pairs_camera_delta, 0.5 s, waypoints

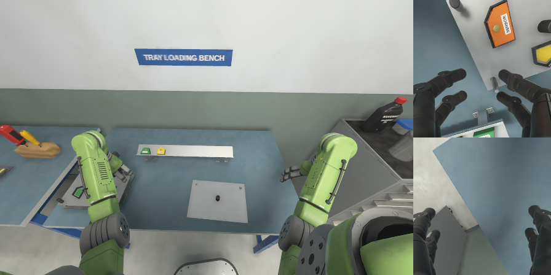R 417 205 655, 0 70 71, -88 -34 33, 126, tips 18 -74 147, 18 74 147, -18 74 147, -18 -74 147. L -413 179 717, 0 63 78, -91 -33 26, 44, tips 19 30 146, 18 -30 146, -18 -30 146, -18 30 147. Base. Camera 750, 0 -70 -71

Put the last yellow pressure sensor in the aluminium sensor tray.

R: thumb thumb_x=+0 thumb_y=+0 thumb_z=+0 index index_x=+0 index_y=+0 index_z=+0 middle middle_x=+0 middle_y=+0 middle_z=+0 ring ring_x=+0 ring_y=+0 ring_z=+0 | L: position x=+93 y=-73 z=+52 rotation rx=+10.9 ry=+23.9 rz=+35.4 grip=-1 thumb thumb_x=+0 thumb_y=-1 thumb_z=+0 index index_x=+0 index_y=+1 index_z=+0 middle middle_x=+0 middle_y=+0 middle_z=+0 ring ring_x=+0 ring_y=+0 ring_z=+0 | base forward=+0 left=+0 turn_left=+0.0
